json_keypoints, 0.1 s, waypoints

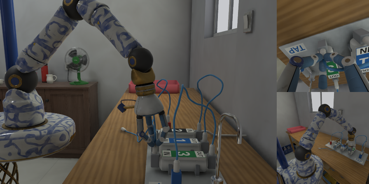R 548 -158 103, 16 -5 -99, 74 66 9, 5, tips 0 -9 145, 8 5 145, -10 6 145. Base. Camera 548 -875 384, -7 98 -17, 100 7 -1
{"arm": {"points": [528.0, -152.4, 220.8, 538.6, -166.2, 101.4, 556.8, -150.0, 103.7], "thumb": [0.0, -9.1, 144.8], "index": [8.4, 5.5, 144.8], "middle": [-10.1, 5.7, 145.2]}, "base": [0.0, 0.0, 0.000]}

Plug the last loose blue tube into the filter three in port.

{"arm": {"points": [528.8, -152.5, 210.3, 540.7, -164.3, 91.1, 555.5, -151.0, 92.9], "thumb": [0.0, -6.7, 144.2], "index": [2.8, 1.9, 142.4], "middle": [-4.1, 2.7, 142.7]}, "base": [-0.1, 0.0, 0.000]}
